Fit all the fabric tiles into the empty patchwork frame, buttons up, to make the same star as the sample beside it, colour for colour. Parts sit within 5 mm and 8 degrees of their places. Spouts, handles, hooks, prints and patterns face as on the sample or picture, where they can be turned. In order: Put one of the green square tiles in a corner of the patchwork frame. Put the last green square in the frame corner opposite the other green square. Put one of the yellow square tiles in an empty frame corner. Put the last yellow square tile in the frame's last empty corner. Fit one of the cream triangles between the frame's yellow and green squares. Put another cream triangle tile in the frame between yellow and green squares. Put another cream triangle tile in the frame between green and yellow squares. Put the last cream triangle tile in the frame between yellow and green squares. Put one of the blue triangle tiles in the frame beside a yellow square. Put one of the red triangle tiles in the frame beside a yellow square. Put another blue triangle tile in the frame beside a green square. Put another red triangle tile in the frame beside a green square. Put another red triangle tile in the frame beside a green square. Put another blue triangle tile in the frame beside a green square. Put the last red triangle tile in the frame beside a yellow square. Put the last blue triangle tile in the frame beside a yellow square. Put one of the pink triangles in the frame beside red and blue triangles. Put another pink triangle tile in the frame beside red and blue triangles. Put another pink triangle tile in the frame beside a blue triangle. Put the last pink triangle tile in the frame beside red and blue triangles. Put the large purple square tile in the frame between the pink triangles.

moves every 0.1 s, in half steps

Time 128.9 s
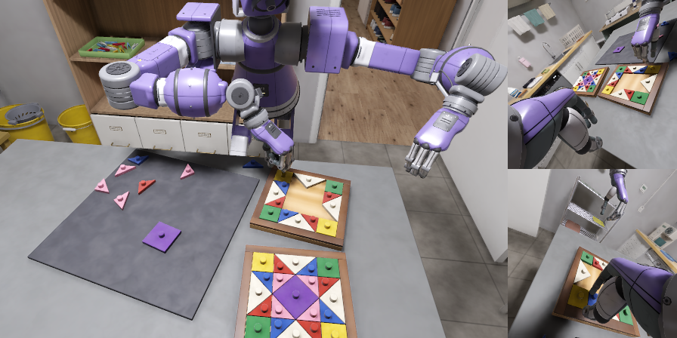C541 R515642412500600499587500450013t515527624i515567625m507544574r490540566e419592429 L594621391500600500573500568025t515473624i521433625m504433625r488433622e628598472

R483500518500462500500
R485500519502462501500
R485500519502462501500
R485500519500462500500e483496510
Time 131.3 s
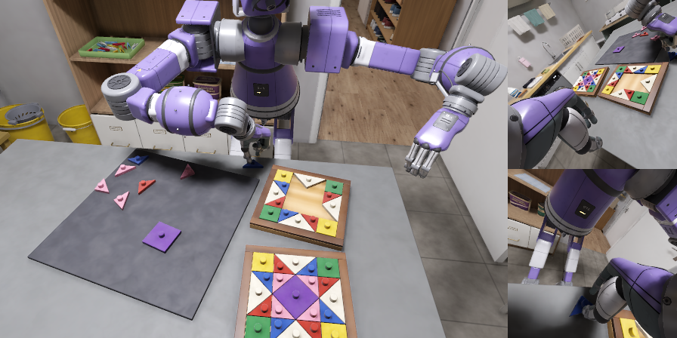C541 R499649431500600500561500579013t515527624i515567625m507544574r490540566e417601431 L594621391500600500573500568025t515473624i521433625m504433625r488433622e628598473

R501522498t500506500i500496500
R502520501
R502512501t500505500i500496500e505500497
R500506500t500505500i500495500
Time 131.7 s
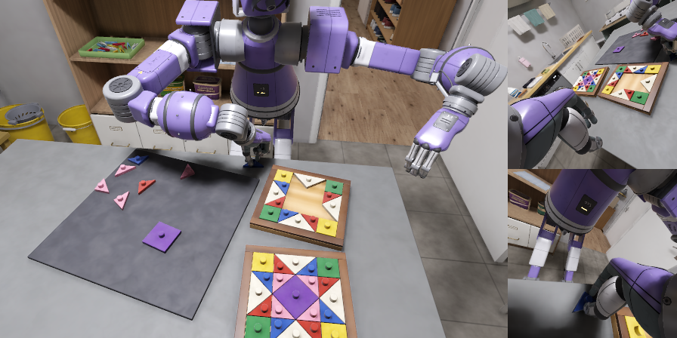C541 R499653431500600500562500579005t515533624i515563625m507544574r490540566e417603431 L594621391500600500573500568025t515473624i521433625m504433625r488433622e628598472

Rt500504500
Rt500505500i501495500
Rt500502499i500498499
Rt501506498i501494498m500500498r500500498
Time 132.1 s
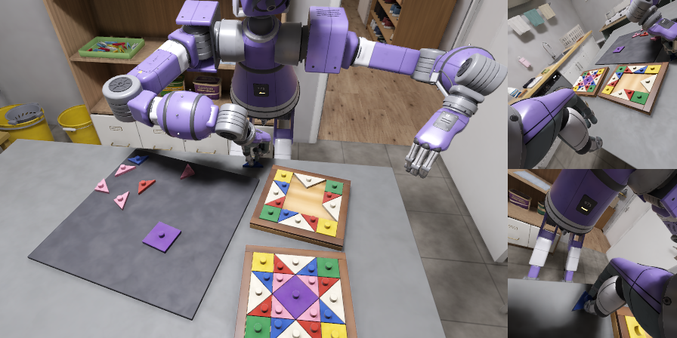C541 R499653431500600500562500579002t515535625i515560626m507544574r490540566e417603431 L594621391500600500573500568025t515473624i521433625m504433625r488433622e628598472

R500498500m500500497r500500497
R500484500t501506498
R502468499500504500500t500503499m500500497r500500497
R505462497500514500500i500499500m500500497r500500497
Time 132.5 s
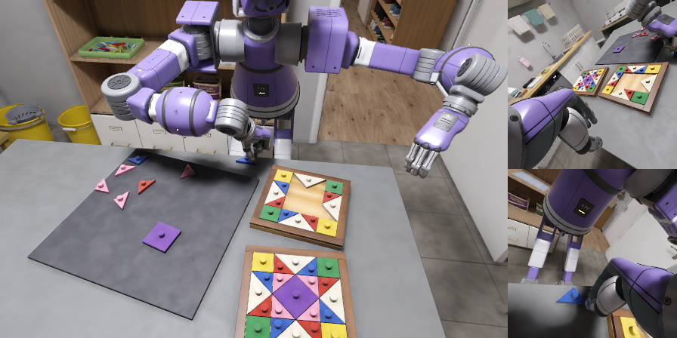C541 R499650431500600500562500578000t516541623i516555624m507544571r490540563e417601431 L594621391500600500573500568025t515473624i521433625m504433625r488433622e628598472

R508460494500524500500t499499502i500500502m500500503r500500503
R513468491502532501500
R518476488500536500500t500501501i500498501e493480502
R522486487500536500500t500503500i500495500r500500502e496480501
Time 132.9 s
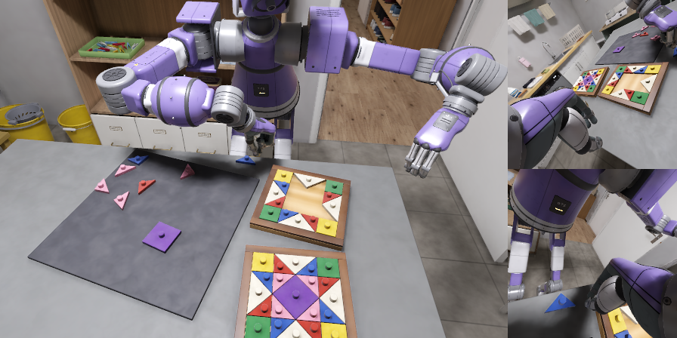C541 R502643429500600500578500563000t515540625i516555626m507544574r490540565e415597432 L594621391500600500573500568025t515473624i521433625m504433625r488433622e628598472

R520496487500532500500t501505498i501494498m500500499r500501500
R510500492500518500500t500507498i501493498m500500497r500500497
Rt500505498i501495498
Rt500505499m500500497r500500497
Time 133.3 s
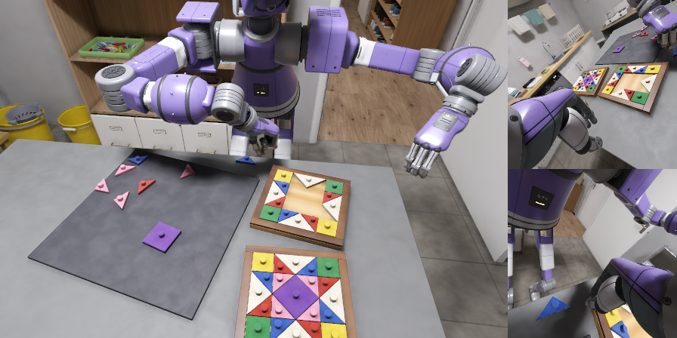C541 R504642427499600500586500550000t515542624i516553626m507544571r490540563e415595432 L594621391500600500573500568025t515473624i521433625m504433625r488433622e628598472

Rm500500497r500500498
R500500500500498500500t500500499i500500499m500500499r500500499
R500498500500496500500t500492500i499508500m500500503r500500502
R497498503500486500500t500486500i498513500m500500505r500500504
R492500506500476500500t500487500i499512500m500500502r500500504
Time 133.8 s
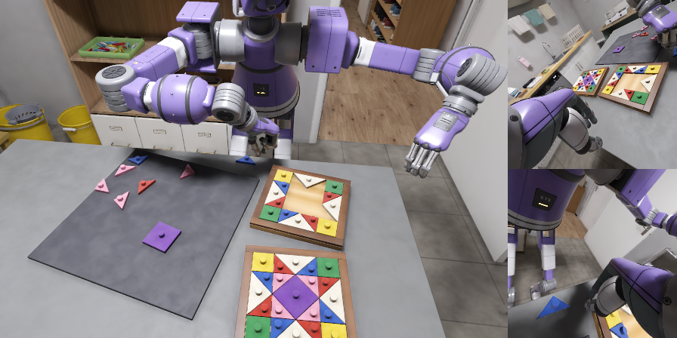C541 R504642428500600500584500554001t515535624i516559625m507544572r490540564e415596431 L594621391500600500573500568025t515473624i521433625m504433625r488433622e628598472

R490500508500470500500m500500502
R487500509500466500500
R486500513500464500500
R484500514500464500500
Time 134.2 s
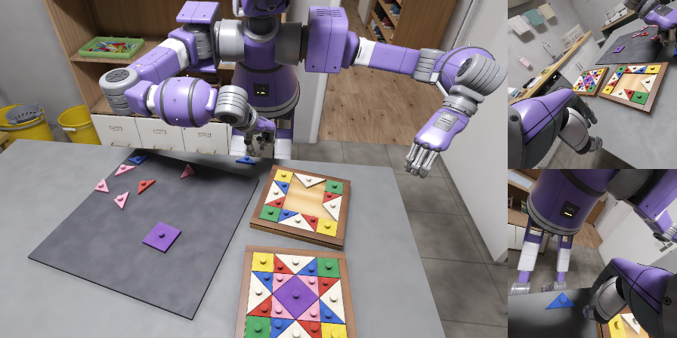C541 R501642430500600500568500573013t515527624i515566625m507544574r490540566e417597430 L594621391500600500573500568025t515473624i521433625m504433625r488433622e628598472

R482500514500464500500e510496494
R482500512500464500500
R484500514502464501500
R484504514501466502500
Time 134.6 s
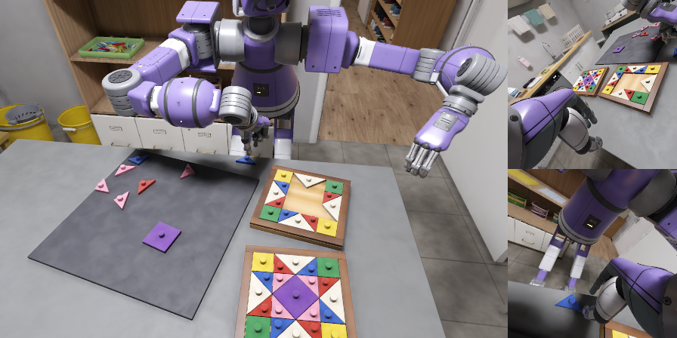C541 R497642433500600500546500589013t515527624i515566625m507544574r490540566e420597429 L594621391500600500573500568025t515473624i521433625m504433625r488433622e628598473

R484514512499466502500
R485524510500466500500
R489526510500468500500
R492522506500472500500e514504493
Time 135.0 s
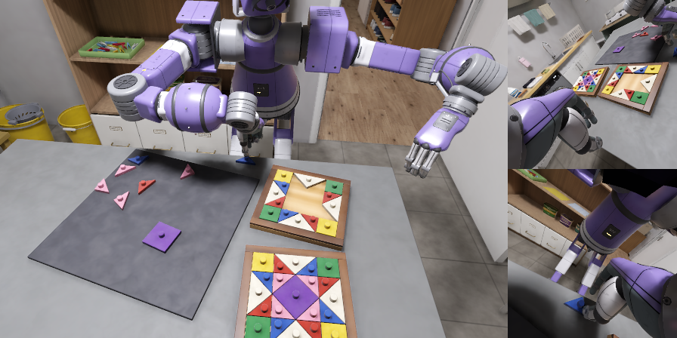C541 R494646435500600500521500598013t515527624i515566625m507544574r490540566e423600428 L594621391500600500573500568025t515473624i521433625m504433625r488433622e628598473

R495518503500480500500
R498514501500488500500
R499510502
hold
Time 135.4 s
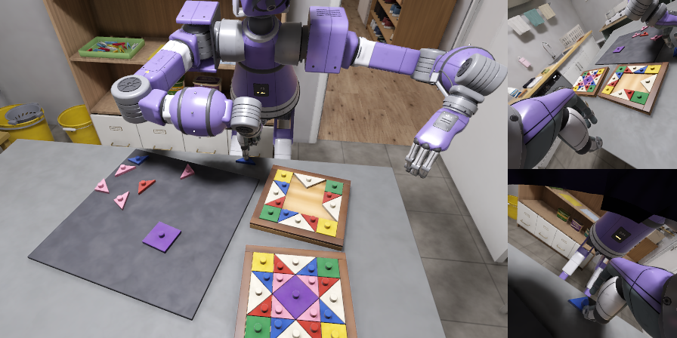C541 R493649436500600500511500599013t515527624i515566625m507544574r490540566e424601427 L594621391500600500573500568025t515473624i521433625m504433625r488433622e628598472

R500500500
hold
R500500500t500502500i500499500
R502510501t500504500i500497500
R502520501
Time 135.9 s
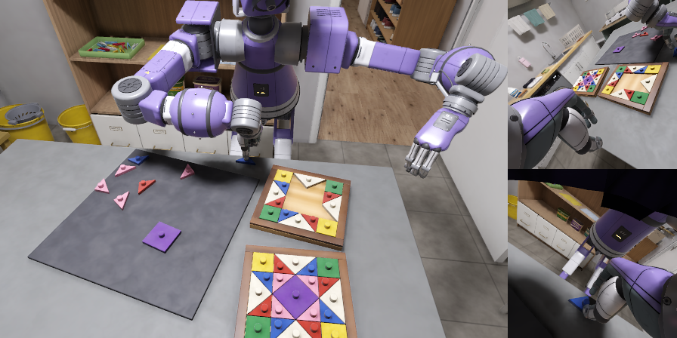C541 R494650436500600500511500599011t515529624i515565625m507544574r490540566e424601427 L594621391500600500573500568025t515473624i521433625m504433625r488433622e628598472

R502520501t500504500i500496500
R500514500i500496500
Rt500503500i500496500
Rt500503500i500496500
Rt500498500i501496500
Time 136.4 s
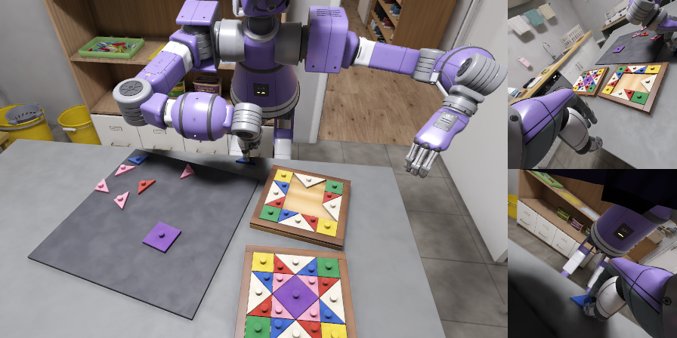C541 R494653436500600500511500599005t515532624i515561626m507544574r490540566e424603428 L594621391500600500573500568025t515473624i521433625m504433625r488433622e628598472

R501502498i501495500
Ri501494500
Ri500494500
Ri500494500
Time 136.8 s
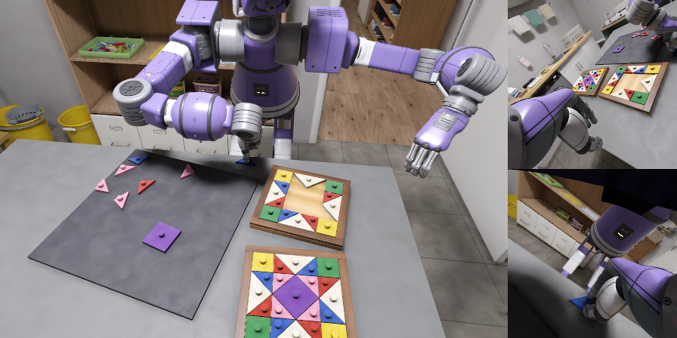C541 R494653436500600500511500599007t515529624i516556626m507544574r490540566e425603428 L594621391500600500573500568025t515473624i521433625m504433625r488433622e628598472

Rt500503500i500497499
Rt501505499i501496498m500500498r500500498
Rt501507499i501495498m500500497r500500497
Rm500500497
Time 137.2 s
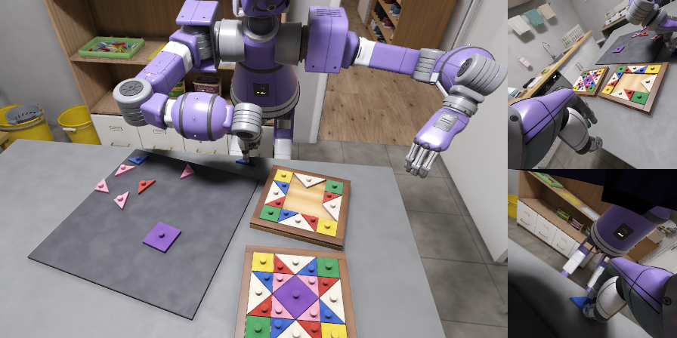C541 R494653436500600500511500599005t515529624i516554626m507544573r490540564e425603428 L594621391500600500573500568025t515473624i521433625m504433625r488433622e628598472

Rt500506499m500500497r500501498
hold
R498500499
R499498498
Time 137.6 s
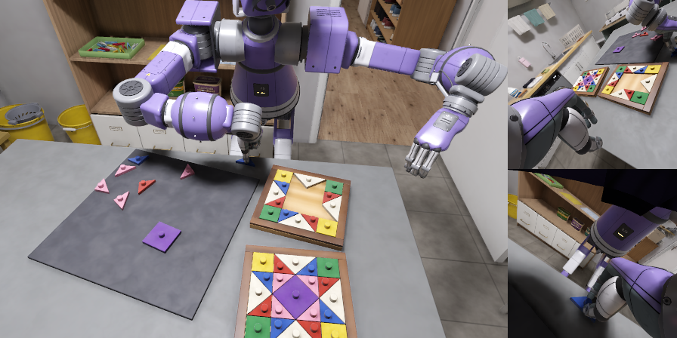C541 R494653435500600500511500599004t515530625i516554626m507544570r490541562e424603428 L594621391500600500573500568025t515473624i521433625m504433625r488433622e628598472

R499494496
R500490494
R499486489
R498486483
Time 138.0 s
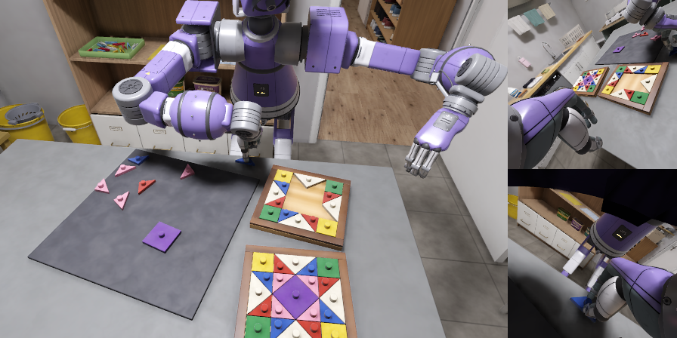C541 R494650434500600500511500599004t515530625i516555626m507544570r490541562e425602427 L594621391500600500573500568025t515473624i521433625m504433625r488433622e628598472

R497490472
R496494462
R494496447e512488493
R494498436e517484490
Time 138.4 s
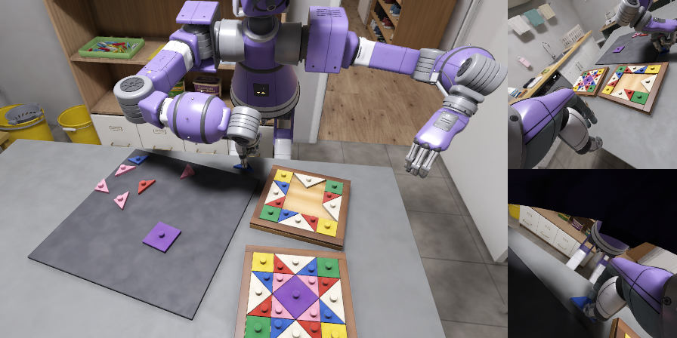C541 R492649424500600500511500599004t515530625i516555626m507544570r490541562e426600426 L594621391500600500573500568025t515473624i521433625m504433625r488433622e628598472

R493500434e523494490
R493500440e521496491
R495500455
R496500470
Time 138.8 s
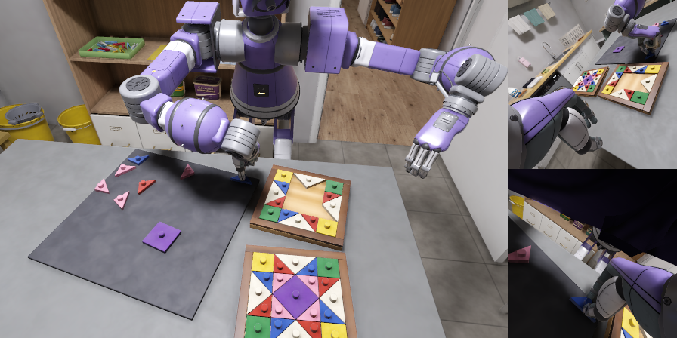C541 R491649413500600501511499599004t515530625i516555626m507544570r490541562e431599425 L594621391500600500573500568025t515473624i521433625m504433625r488433622e628598472

R498500485
R499500496
hold
hold
R500484500
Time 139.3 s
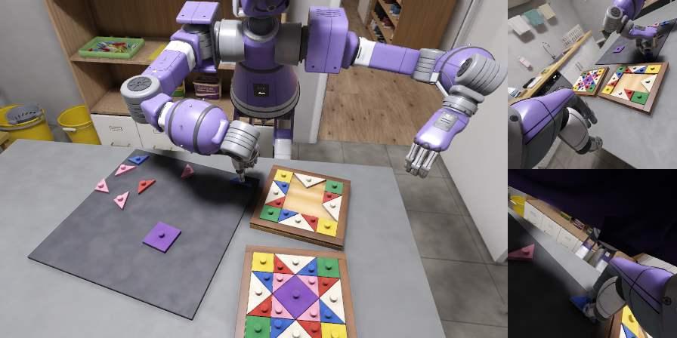C541 R491649411500600500511500599004t515530625i516555626m507544570r490541562e431599424 L594621391500600500573500568025t515473624i521433625m504433625r488433622e628598472

R502468499500504500500
R505466495500514500500
R510474492500524500500
R518486488500532500500
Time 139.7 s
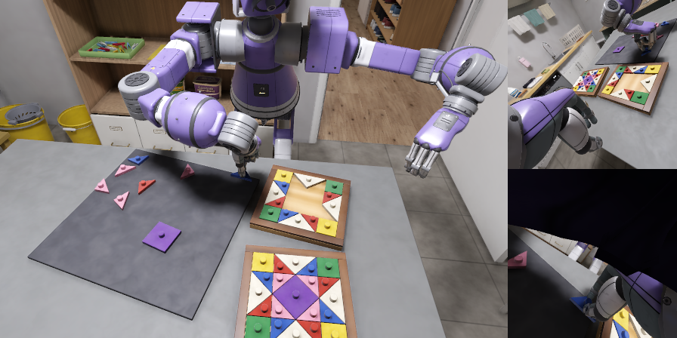C541 R492643410500600500521500598004t515530625i516555626m507544570r490541562e431596424 L594621391500600500573500568025t515473624i521433625m504433625r488433622e628598472

R523494485500536500500e498492499
R525500484500538500500
R525500484500536500500
R527500482500536500500
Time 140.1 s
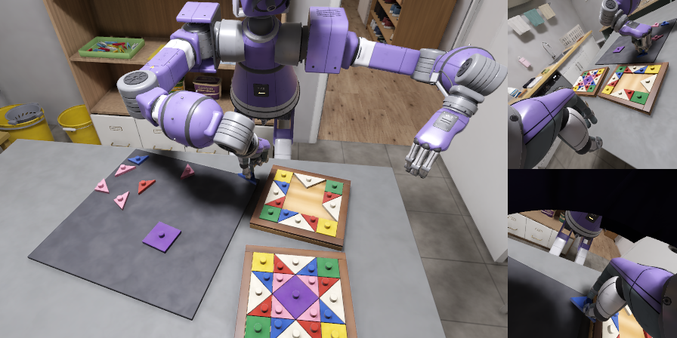C541 R498642407500600500547500588004t515530625i516555626m507544570r490541562e430596424 L594621391500600500573500568025t515473624i521433625m504433625r488433622e628598472

R529500483500536500500
R529500483500536500500
R529500485498536499500
R529500485499538498500e496496501
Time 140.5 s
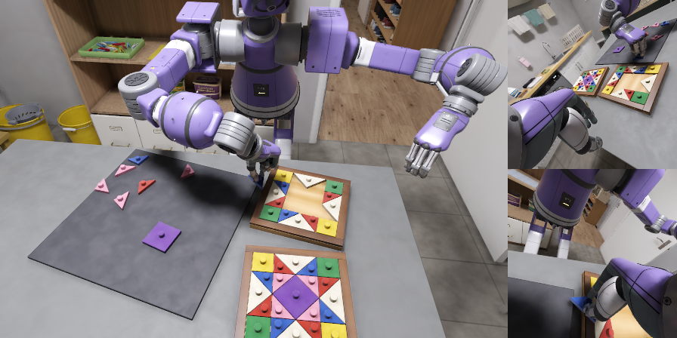C541 R504642403499600500569500572004t515530625i516555626m507544570r490541562e431596424 L594621391500600500573500568025t515473624i521433625m504433625r488433622e628598472

R528500487501538498500
R530500487500536500500
R530502489500536500500
R530500489498538499500
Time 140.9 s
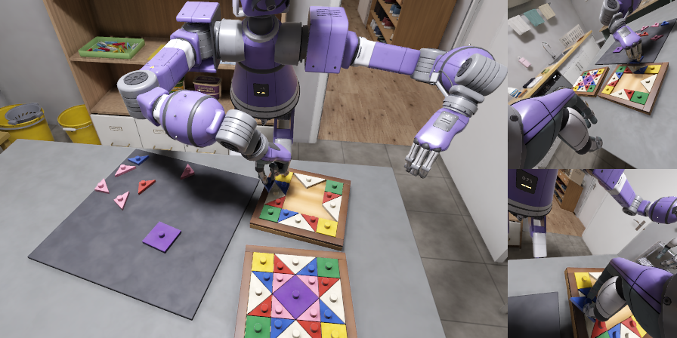C541 R511642400500600500587500550004t515530625i516555626m507544570r490541562e430596424 L594621391500600500573500568025t515473624i521433625m504433625r488433622e628598472

R529500491498538499500
R531500494501536498500e498486499
R531500494501536498500
R530498496500536500500
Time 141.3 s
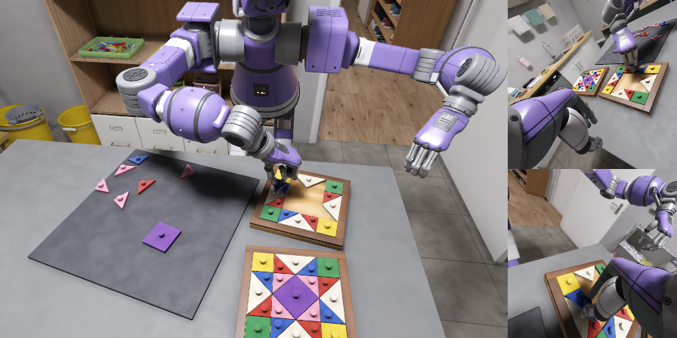C541 R517642399500600500596500527004t515530625i516555626m507544570r490541562e430593424 L594621391500600500573500568025t515473624i521433625m504433625r488433622e628598472

R532500498500536500500
R532500498498536499500
R532500498498538499500
R533498501500538500500
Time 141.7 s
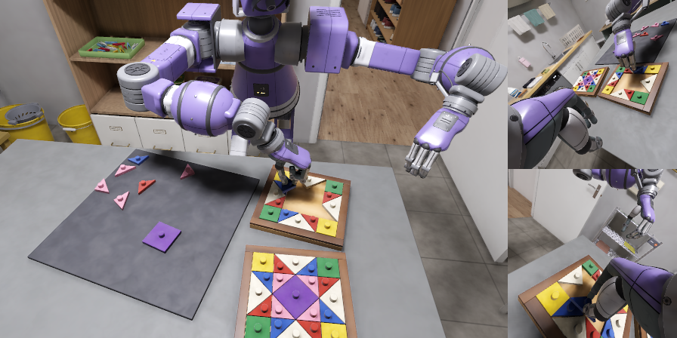C541 R524642398500600500600500496004t515530625i516555626m507544570r490541562e432589424 L594621391500600500573500568025t515473624i521433625m504433625r488433622e628598472

R531500502500536500500
R532500502500538500500e520470495
R532500504501538498500e526466495
R532500504501536498500e528472495
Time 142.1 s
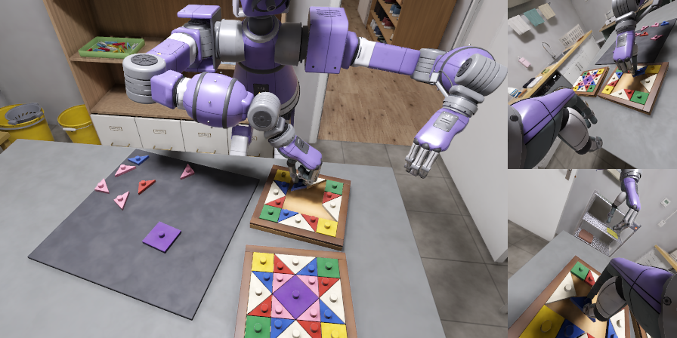C541 R531642399500600500595500469004t515530625i516555626m507544570r490541562e436583422 L594621391500600500573500568025t515473624i521433625m504433625r488433622e628598472

R534498505500538500500e533480494
R533500507500538500500
R533500507500538500500
R531500506500538500500
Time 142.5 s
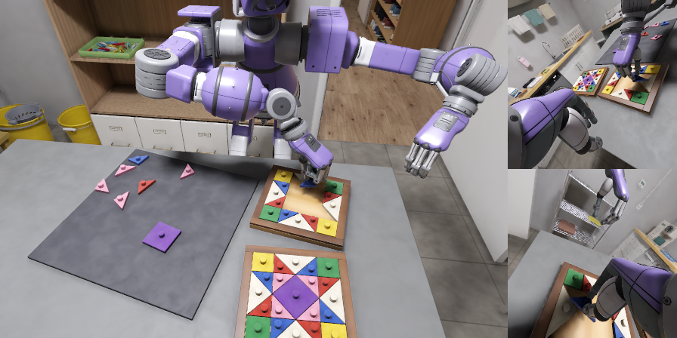C541 R539642400500600500582500443004t515530625i516555626m507544570r490541562e444580421 L594621391500600500573500568025t515473624i521433625m504433625r488433622e628598472

R528500505500536500500
R521504506498534499500
R517510505498530499500
R512514503500522500500
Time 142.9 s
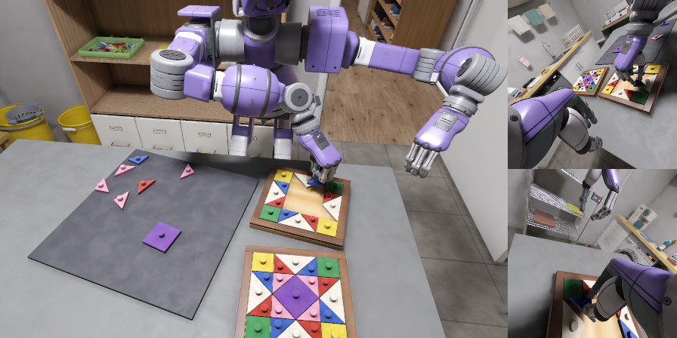C541 R543643401500600499567500426004t515530625i516555626m507544570r490541562e453581420 L594621391500600500573500568025t515473624i521433625m504433625r488433622e628598472

R504514501500512500500
R500510500
hold
R500500500500500500500
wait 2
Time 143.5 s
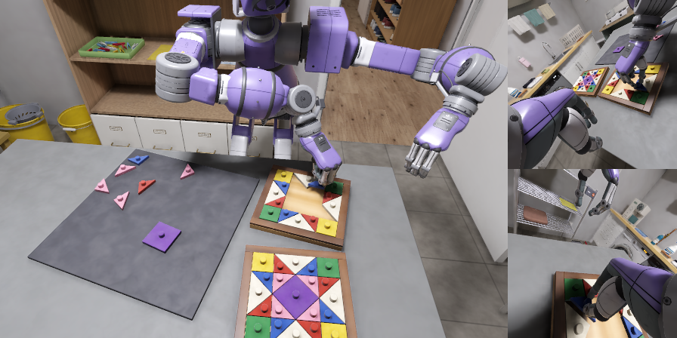C541 R544645401500600499561500421004t515530625i516555626m507544570r490541562e454582420 L594621391500600500573500568025t515473624i521433625m504433625r488433622e628598472

R498504499500498500500
R498510499500496500500
R498514501500496500500
R499514502e500500500
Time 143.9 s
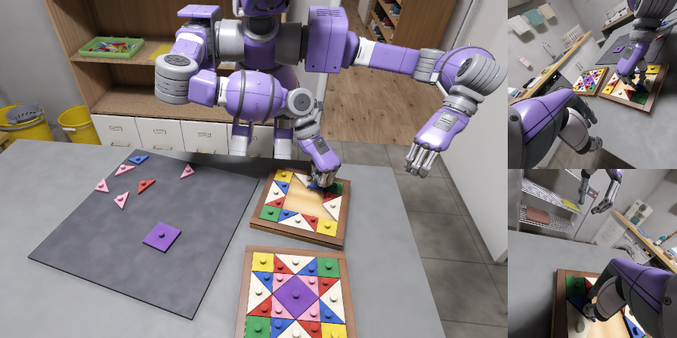C541 R544647401500600499563500422004t515530625i516555626m507544570r490541562e454583420 L594621391500600500573500568025t515473624i521433625m504433625r488433622e628598472

R503512503
R507506504
hold
hold
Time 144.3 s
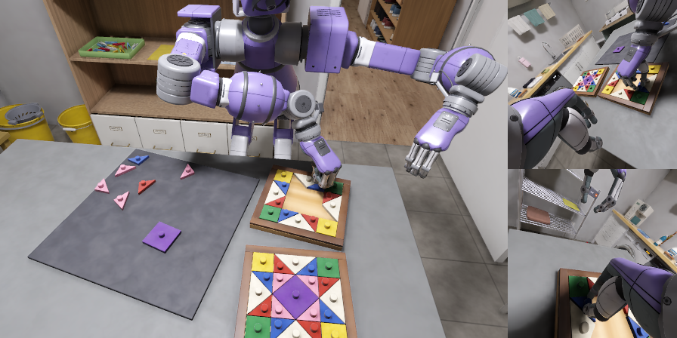C541 R545648402500600499563500422004t515530625i516555626m507544570r490541562e455583420 L594621391500600500573500568025t515473624i521433625m504433625r488433622e628598473

hold
R500502500t501503499i500498499
R500504500t501500500i500499500
Rt500499500i500501500
Rt500498500i500501500
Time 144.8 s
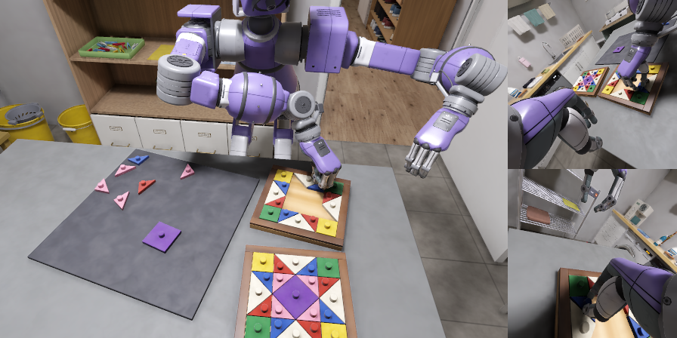C541 R545649402500600499563500422006t515529625i516556626m507544570r490541562e455584420 L594621391500600500573500568025t515473624i521433625m504433625r488433622e628598473

Rt500497500i500502500
Rt500497500i500503500
Rt500494500i499511500m500500502r500500501
R498498499i499511500r500499502
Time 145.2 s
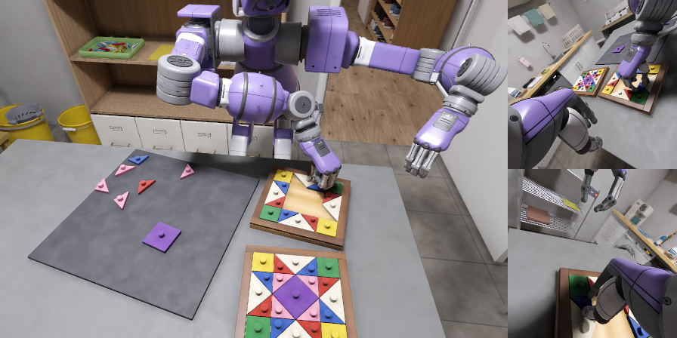C541 R545649402500600499563500422013t515524625i516561626m507544571r490541563e455584420 L594621391500600500573500568025t515473624i521433625m504433625r488433622e628598473

R498486501502502501500t500497500i499512499m500499503r500499503
R496474501502504501500t500501500i499505499m499500502
R481470501500510500500t500503500i499500500m499500502
R460474502498516499500t500504500r500500501
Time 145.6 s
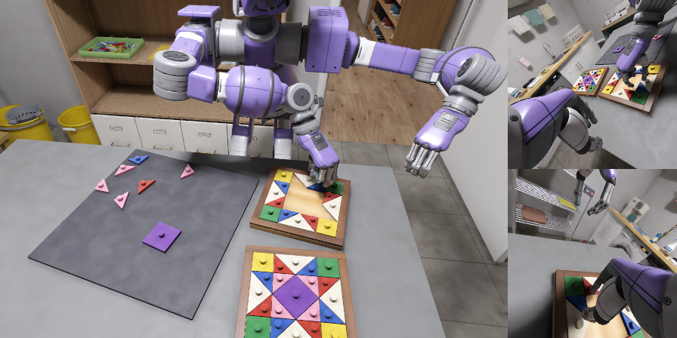C541 R542644402500600500558500419017t515524625i515569625m506544573r490540565e453581420 L594621391500600500573500568025t515473624i521433625m504433625r488433622e628598473

R438484500500522500500i500498500m500500501
R421494502500524500500e440484509
R408500502500524500500
R400500504500524500500
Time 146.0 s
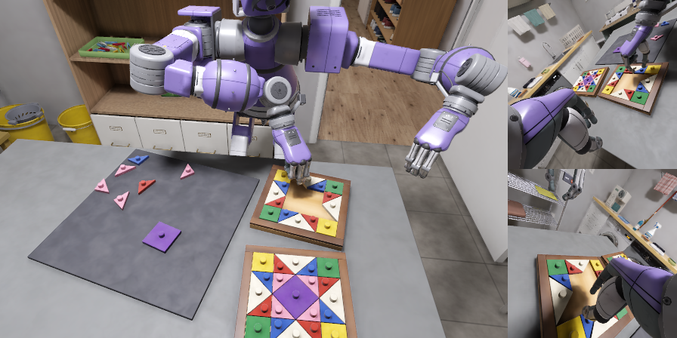C541 R526642402500600499545499411014t515527625i515567625m506543574r490540566e440578422 L594621391500600500573500568025t515473624i521433625m504433625r488433622e628598472

R395502505502526501500e419494524
R394502503501526502500
R396500503501526502500
R398500504500526500500e421500539
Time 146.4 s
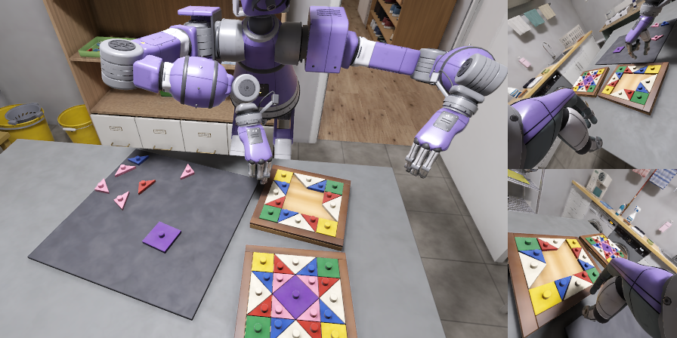C541 R501642403500600500524500403014t515527625i515567625m506543574r490540566e422578428 L594621391500600500573500568025t515473624i521433625m504433625r488433622e628598473

R396500503500524500500e423498548
R396500503501524502500e424498552
R398500504501524502500e427502557
R396500503500526500500e431502564
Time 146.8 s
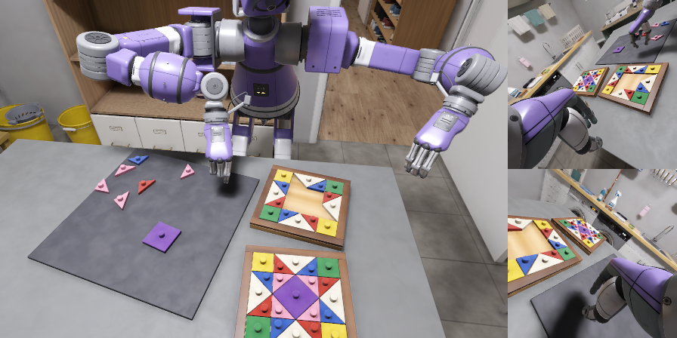C541 R480642404500600500508500400014t515527625i515567625m506543574r490540566e404578440 L594621391500600500573500568025t515473624i521433625m504433625r488433622e628598472

R398500504500526500500
R395500505501526502500
R398500504501524502500
R398500502500524500500e452510578
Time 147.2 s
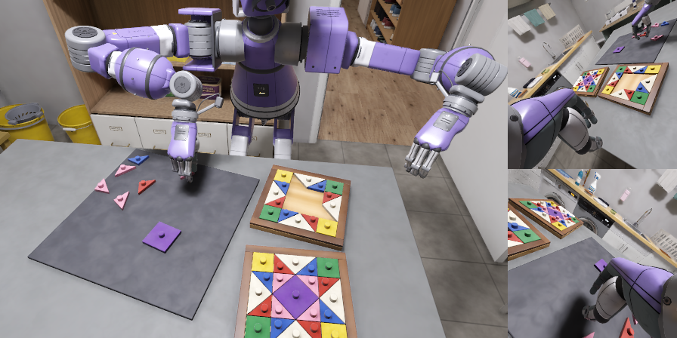C541 R455642404500600500486500401014t515527625i515567625m506543574r490540566e390581456 L594621391500600500573500568025t515473624i521433625m504433625r488433622e628598472

R396500503500526500500e458508580
R400500504499524502500e465512576
R406504504499524502500e471514571
R413506502500526500500
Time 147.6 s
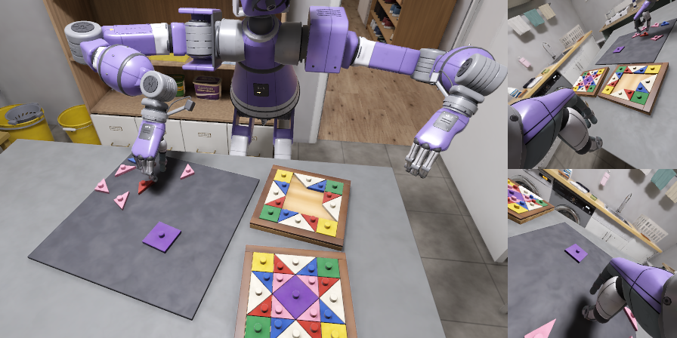C541 R433643405500600500468500405014t515527625i515567625m506543574r490540566e382583473 L594621391500600500573500568025t515473624i521433625m504433625r488433622e628598473

R431512502500524500500
R448518503499520502500
R468518502501514502500
R484514500500508500500
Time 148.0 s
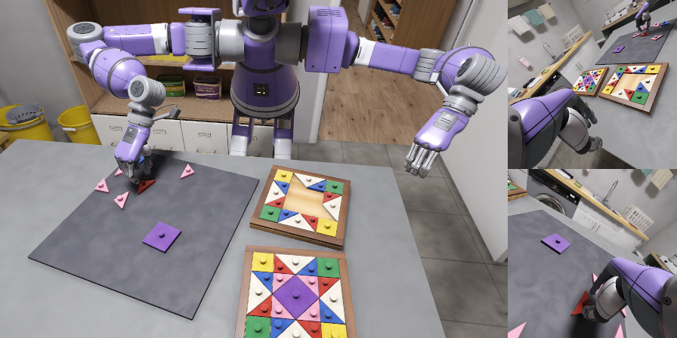C541 R423646405500600500456500410014t515527625i515567625m506543574r490540566e380586480 L594621391500600500573500568025t515473624i521433625m504433625r488433622e628598473

R494510498500504500500
hold
hold
hold
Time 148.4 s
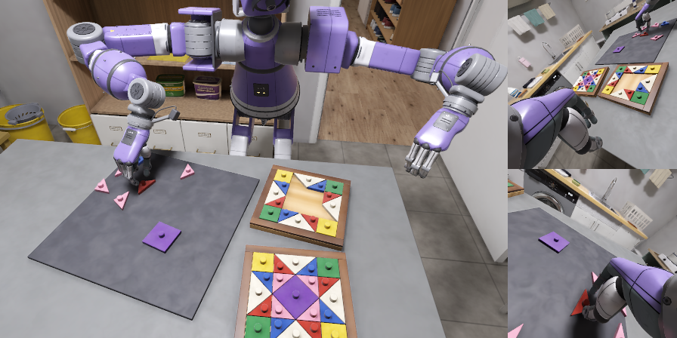C541 R423647405500600500455500411014t515527625i515567625m506543574r490540566e380586480 L594621391500600500573500568025t515473624i521433625m504433625r488433622e628598472

R501510502t500505500i500496500
R501518502
R502518501t500505500i500496500
R502512501t500505500i500496500
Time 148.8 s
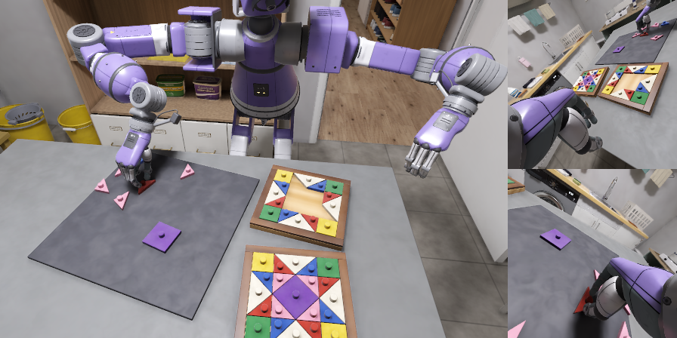C541 R423650406500600500455500411007t515532625i515563625m506543574r490540566e380587479 L594621391500600500573500568025t515473624i521433625m504433625r488433622e628598472

R500506500t500505500i500496500
Rt500505500i501495500
Rt500506499i500499500
Rt500507499
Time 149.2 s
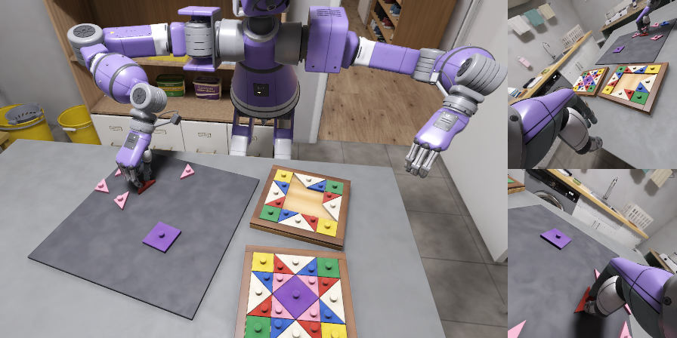C541 R423651406500600500455500411003t514535625i515561626m506544574r490540566e380587479 L594621391500600500573500568025t515473624i521433625m504433625r488433622e628598473

Rt501508499
Rt501503499i501496499
Rt501504498i501493498m500500498r500500498
R500500500t500503498m500500497r500500497
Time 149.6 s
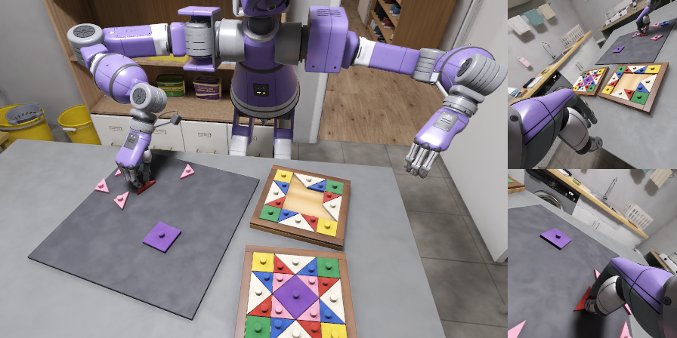C541 R423651405500600500455500411001t515536625i516561626m506544573r490540565e380587479 L594621391500600500573500568025t515473624i521433625m504433625r488433622e628598472

R502486501t500505498i501493498m500500497
R506468500500496500500i501494499m500500497r500500497
R519460497500490500500
R537462493500484500500m500500497r500501498
